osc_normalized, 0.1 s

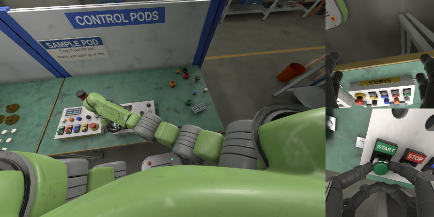R 362 246 77, -22 -8 -97, 30 -95 0, 20, tips 18 -16 145, 18 20 146, -18 5 141, -18 -5 141. L 150 575 125, 31 -9 -95, 28 96 0, 126, tips 18 74 147, 18 -74 147, -18 -74 147, -18 74 147. Base. Head -10 62. Camera 92 -10 771, 46 -8 -88, -18 -98 0

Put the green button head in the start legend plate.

[0.003, 0.004, -0.001, 0.003, 0.005, -0.003, 0.92, 0.000, 0.000, 0.000, 0.000, 0.000, 0.000, 0.000, 0.000, 0.000, 0.000, 0.000, 0.000, 0.003, 0.004, -0.003, 0.000, 0.000, 0.000, -1.00, 0.000, 0.000, 0.000, 0.000, 0.000, 0.000, 0.000, 0.000, 0.000, 0.000, 0.000, 0.000, 0.000, 0.000, 0.000, 0.000, 0.000]
